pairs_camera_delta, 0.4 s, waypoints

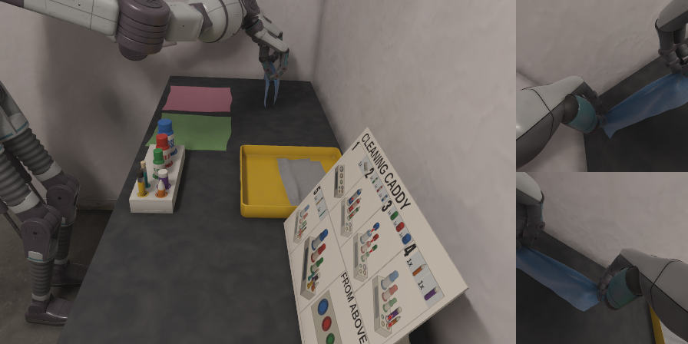R 51 -349 1415, -6 84 54, 100 4 4, 0, tips 22 52 151, 28 70 154, 6 57 150. L 41 -462 1588, -6 84 54, -100 -3 -5, 0, tips 23 -58 151, 29 -77 153, 6 -66 154. Base. Camera 611, 6 -84 -54

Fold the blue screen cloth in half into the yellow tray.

R: position x=+0 y=-21 z=-16 rotation rx=+0.0 ry=+0.6 rz=+0.0 thumb thumb_x=+3 thumb_y=+23 thumb_z=-10 index index_x=+1 index_y=-19 index_z=-7 middle middle_x=+0 middle_y=-1 middle_z=-1 | L: position x=+0 y=-22 z=-15 rotation rx=-0.1 ry=-0.1 rz=-0.2 thumb thumb_x=+2 thumb_y=-24 thumb_z=-12 index index_x=+0 index_y=+13 index_z=-4 middle middle_x=+1 middle_y=+9 middle_z=-5 | base forward=+0 left=+0 turn_left=+0.0
